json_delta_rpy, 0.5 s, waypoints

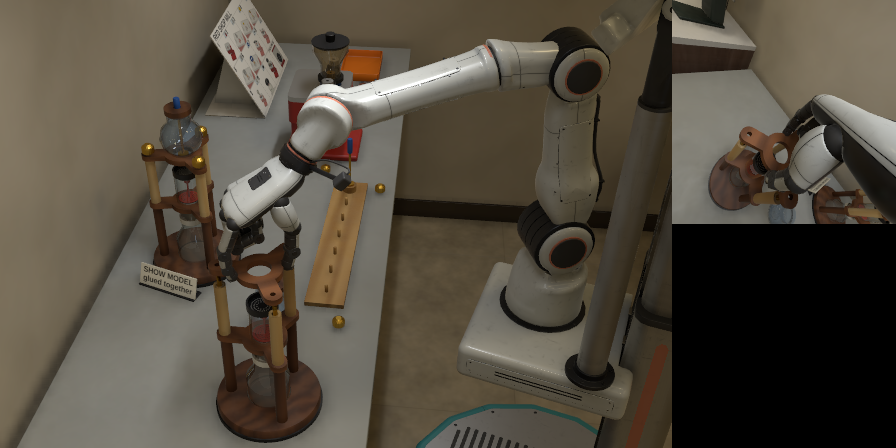R 508 358 344, 0 3 -100, 74 67 2, 52, tips 22 16 177, 22 114 178, 9 64 89, -14 61 79, -31 59 72. Base. Camera -57 1322 1244, 32 -74 -59, -92 -39 -1

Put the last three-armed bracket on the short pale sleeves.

{"arm": {"position": {"x": -0.7, "y": -0.6, "z": -11.9}, "rotation": {"roll": -0.1, "pitch": 0.0, "yaw": 0.8}, "grip": 0.27, "thumb": {"thumb_x": 1.0, "thumb_y": 17.1, "thumb_z": -1.1}, "index": {"index_x": 1.3, "index_y": -16.3, "index_z": -1.1}, "middle": {"middle_x": 0.0, "middle_y": 0.0, "middle_z": -0.1}, "ring": {"ring_x": -0.5, "ring_y": -0.3, "ring_z": 0.3}, "little": {"little_x": 0.6, "little_y": 0.0, "little_z": 0.0}}, "base": {"forward": -0.1, "left": 0.2, "turn_left": 0.0}}
